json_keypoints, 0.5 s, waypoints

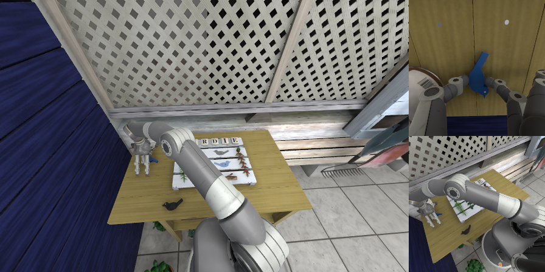R 595 507 25, 0 0 -100, -100 7 0, 33, tips 0 -30 176, 30 123 159, 0 27 178, -30 123 158. Base. Camera 21 152 810, 70 -4 -71, -6 -100 0
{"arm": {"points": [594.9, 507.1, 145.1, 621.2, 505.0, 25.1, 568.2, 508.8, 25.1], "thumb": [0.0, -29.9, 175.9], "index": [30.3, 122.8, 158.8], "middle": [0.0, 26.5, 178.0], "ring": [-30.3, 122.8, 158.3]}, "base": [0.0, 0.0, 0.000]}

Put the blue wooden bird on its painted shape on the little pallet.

{"arm": {"points": [595.0, 506.7, 170.5, 613.8, 505.0, 50.5, 575.9, 508.1, 50.6], "thumb": [0.0, -27.0, 174.9], "index": [30.3, 116.0, 164.0], "middle": [0.0, 22.3, 178.0], "ring": [-30.3, 116.0, 164.4]}, "base": [-0.1, 0.0, -0.001]}
